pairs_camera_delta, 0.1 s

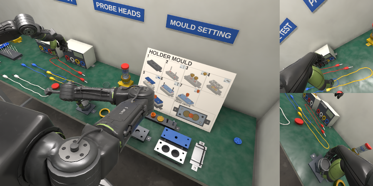R -291 50 888, -2 67 74, 7 -74 67, 38, tips 15 21 124, 21 74 125, 4 74 125, -12 69 122, -28 70 109. L -410 -208 890, -1 68 73, -31 69 -65, 53, tips 15 -13 124, 21 -81 126, 4 -81 125, -12 -82 122, -28 -84 109. Camera 738, 2 -68 -73

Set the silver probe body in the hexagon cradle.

R: position x=+0 y=+1 z=+1 rotation rx=-0.1 ry=+0.0 rz=+0.0 grip=+5 thumb thumb_x=+0 thumb_y=-3 thumb_z=+0 index index_x=+0 index_y=+4 index_z=+0 middle middle_x=+0 middle_y=+4 middle_z=+0 ring ring_x=+0 ring_y=+4 ring_z=+0 little little_x=+0 little_y=+4 little_z=+0 | L: position x=+0 y=+0 z=+0 grip=+1 thumb thumb_x=+0 thumb_y=+0 thumb_z=+0 index index_x=+0 index_y=+0 index_z=+0 middle middle_x=+0 middle_y=+0 middle_z=+0 ring ring_x=+0 ring_y=-1 ring_z=+0 little little_x=+0 little_y=+0 little_z=+0
